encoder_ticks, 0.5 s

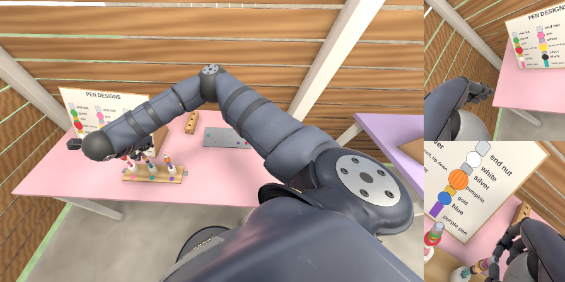R joints 91 6 -102 96 60 -101 128, 513 11 160, 0 0 -100, 80 -61 0, 2, tips 17 35 106, 18 58 108, 6 45 62, -10 42 56, -22 42 51. L joints 102 76 -60 115 87 -98 38, 445 354 442, 0 0 -100, -100 0 0, 96, tips 15 12 123, 21 -106 124, 4 -106 125, -13 -107 122, -28 -104 102. Torso joints 718. Base. Head -34 52. Camera 113 -42 623, 51 -35 -79, -56 -83 0
3084,2120,885,3146,2735,902,3504,2,17,35,106,18,58,108,6,45,62,-10,42,56,-22,42,51,3213,2911,1369,3361,3043,931,2479,96,15,12,123,21,-106,124,4,-106,125,-13,-107,122,-28,-104,102,718,0,0,2048,1660,2637

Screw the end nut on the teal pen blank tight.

3083,2110,890,3131,2749,883,3519,0,18,41,103,19,52,105,6,45,63,-11,42,56,-22,42,51,3210,2909,1375,3359,3043,927,2478,96,15,12,123,21,-106,124,4,-106,125,-13,-107,122,-28,-104,102,716,0,0,2048,1660,2637
